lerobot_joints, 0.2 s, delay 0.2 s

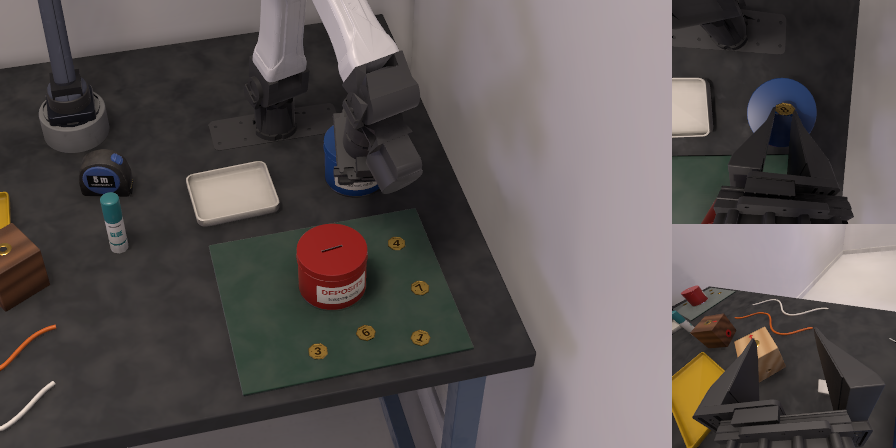R joints -61 15 137 65 16 54, 301 -379 119, 77 60 -22, 61 -79 -3, 75. L joints -17 10 112 84 101 -22, 201 394 88, -48 6 -88, 14 99 -1, 23. Camera 1356 94 1136, -68 16 -72, 23 97 0
{"right_j1.pos": -61.3, "right_j2.pos": 15.1, "right_j3.pos": 136.8, "right_j4.pos": 64.9, "right_j5.pos": 15.7, "right_j6.pos": 53.8, "right_grip.pos": 100, "left_j1.pos": -16.8, "left_j2.pos": 10.5, "left_j3.pos": 112.5, "left_j4.pos": 83.9, "left_j5.pos": 101.2, "left_j6.pos": -22.5, "left_grip.pos": 31}

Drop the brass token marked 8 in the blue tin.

{"right_j1.pos": -61.3, "right_j2.pos": 15.1, "right_j3.pos": 136.8, "right_j4.pos": 64.9, "right_j5.pos": 15.7, "right_j6.pos": 53.8, "right_grip.pos": 100, "left_j1.pos": -16.4, "left_j2.pos": 10.5, "left_j3.pos": 112.1, "left_j4.pos": 83.8, "left_j5.pos": 101.2, "left_j6.pos": -22.3, "left_grip.pos": 29}
